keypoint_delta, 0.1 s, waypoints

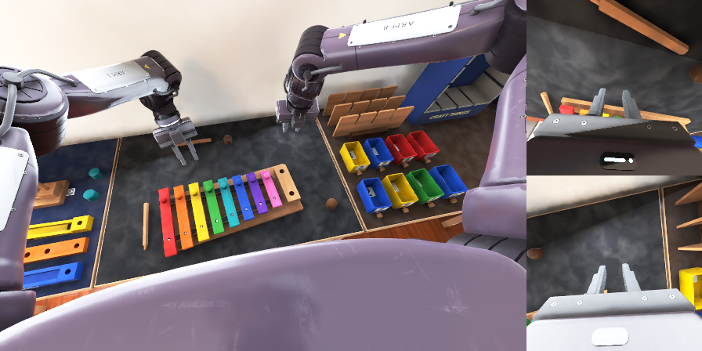R 90 504 463, -2 97 25, 100 0 9, 30. L -241 560 380, 19 92 -35, 87 0 49, 30. Base. Camera 1367, 0 87 49, 100 0 0

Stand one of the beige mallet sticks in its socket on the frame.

R500499500499500499499500500 L480502509522496527543496500 B500500500
